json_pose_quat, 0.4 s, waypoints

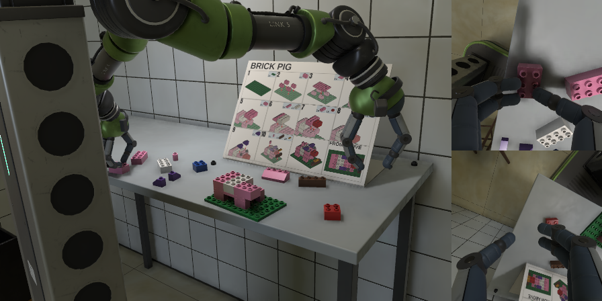R 365 -297 873, 1 0 -100, -70 71 -1, 33, tips 0 -26 146, 12 24 147, -12 24 147. L 132 334 761, 1 0 -100, 91 42 1, 14, tips 0 16 129, 12 -16 131, -12 -15 130. Base. Camera -265 -711 1138, 56 77 -31, 80 -60 -6
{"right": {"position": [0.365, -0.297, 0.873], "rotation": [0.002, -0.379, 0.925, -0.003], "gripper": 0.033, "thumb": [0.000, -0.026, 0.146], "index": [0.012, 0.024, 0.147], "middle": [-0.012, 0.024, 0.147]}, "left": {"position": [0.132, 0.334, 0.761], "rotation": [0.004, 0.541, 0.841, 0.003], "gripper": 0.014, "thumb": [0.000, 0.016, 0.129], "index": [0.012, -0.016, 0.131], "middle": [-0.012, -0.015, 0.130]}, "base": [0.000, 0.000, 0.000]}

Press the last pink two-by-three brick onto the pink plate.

{"right": {"position": [0.366, -0.297, 0.873], "rotation": [0.002, -0.379, 0.925, -0.004], "middle": [-0.012, 0.025, 0.147]}, "left": {"position": [0.155, 0.343, 0.801], "rotation": [0.014, 0.648, 0.761, -0.012], "gripper": 0.000, "thumb": [0.000, 0.005, 0.123], "index": [0.012, -0.006, 0.126], "middle": [-0.012, -0.006, 0.126]}}
